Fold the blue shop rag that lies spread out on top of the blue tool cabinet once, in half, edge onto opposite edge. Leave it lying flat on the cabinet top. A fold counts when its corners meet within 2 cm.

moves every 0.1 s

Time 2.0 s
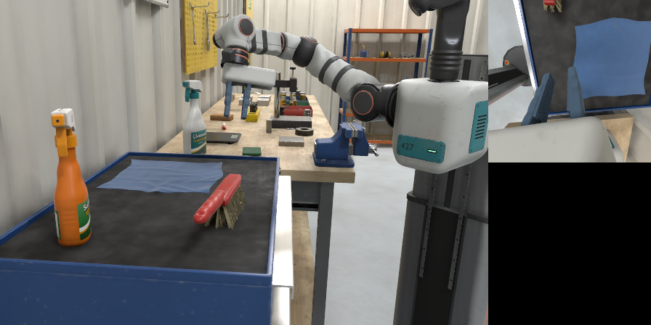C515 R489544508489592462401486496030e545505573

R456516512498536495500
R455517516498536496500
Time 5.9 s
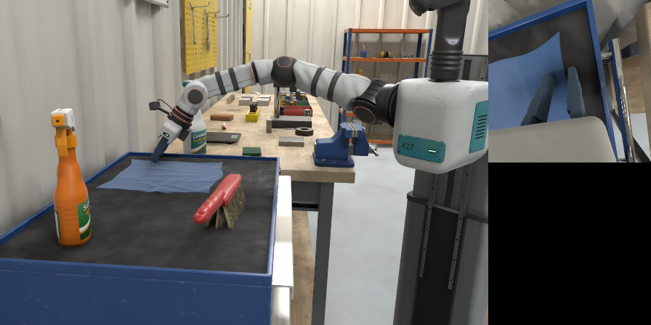C515 R437580549445584502505501600030e530518562

R501501492501500500494
R501501490
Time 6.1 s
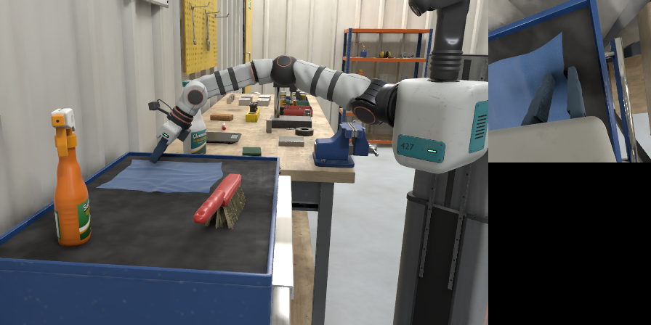C515 R436580548445584502505501600029e530518561

R501501490501500500489
R501501490
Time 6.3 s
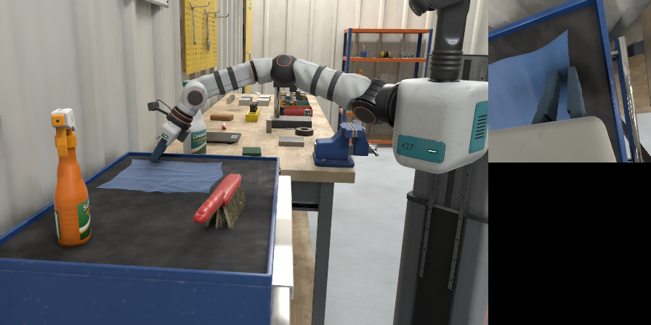C515 R436580546445583502505501600018e529517560

R501501490501500499494
R501501490
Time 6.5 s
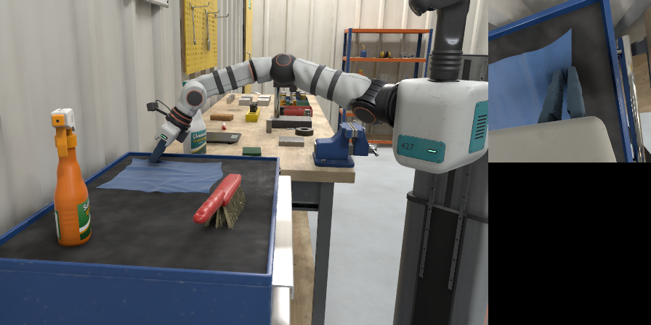C515 R436580544445584503505500600012e529517558

R501501491
R501501494
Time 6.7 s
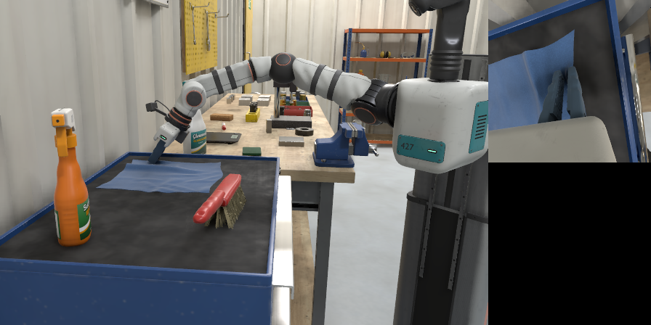C515 R436580542445584503505500600012e528516557

hold
hold
R501501500500499500488
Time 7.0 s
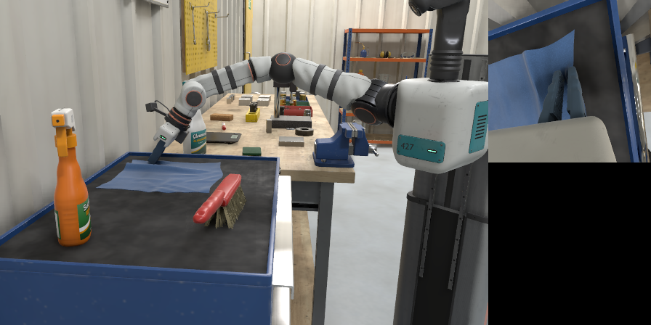C515 R436580542445584503505500600012e528516557

hold
hold
